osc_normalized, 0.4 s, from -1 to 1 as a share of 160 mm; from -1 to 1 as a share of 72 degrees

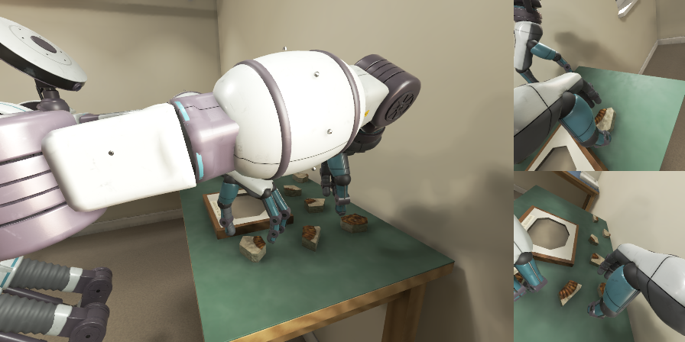R 765 -559 110, 1 0 -100, 48 88 0, 72, tips 21 12 153, 30 104 155, 6 104 155. L 577 -517 57, -1 0 -100, -77 64 1, 71, tips 21 -12 153, 30 -104 154, 6 -104 154. Base. Camera 394 -943 333, 41 86 -30, 90 -43 -3

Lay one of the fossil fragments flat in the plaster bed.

[0.000, 0.000, 0.000, 0.000, 0.000, 0.000, -0.21, 0.000, 0.000, 0.000, 0.000, 0.000, 0.000, 0.000, 0.000, 0.000, -0.010, 0.000, -0.093, 0.000, 0.000, 0.000, 0.04, 0.000, -0.052, 0.000, 0.000, 0.044, 0.000, 0.000, 0.041, 0.000, 0.000, 0.000, 0.000]
